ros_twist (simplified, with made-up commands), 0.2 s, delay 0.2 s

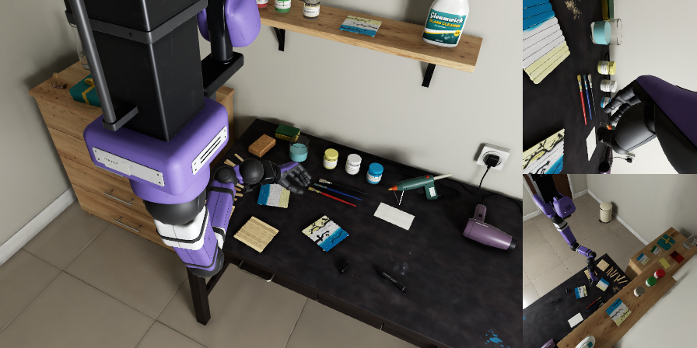R 528 -78 139, 16 -71 -68, 98 20 2, 20, tips 15 33 123, 21 74 123, 3 63 124, -12 63 120, -28 64 108. Base. Camera -424 -381 1143, 65 31 -69, 44 -90 1

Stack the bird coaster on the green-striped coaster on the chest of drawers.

twist: {linear: {x: -0.025, y: -0.105, z: -0.088}, angular: {x: -0.05, y: 0.03, z: -0.65}}
gripper: {position: 0.093}
thumb: {thumb_x: 0.001, thumb_y: -0.065, thumb_z: -0.004}
index: {index_x: 0.000, index_y: 0.063, index_z: -0.021}
middle: {middle_x: -0.001, middle_y: 0.089, middle_z: -0.006}
ring: {ring_x: 0.000, ring_y: 0.103, ring_z: -0.013}
little: {little_x: 0.002, little_y: 0.074, little_z: -0.042}
cmd_vel: {linear: {x: 0.000, y: 0.000}, angular: {z: 0.00}}
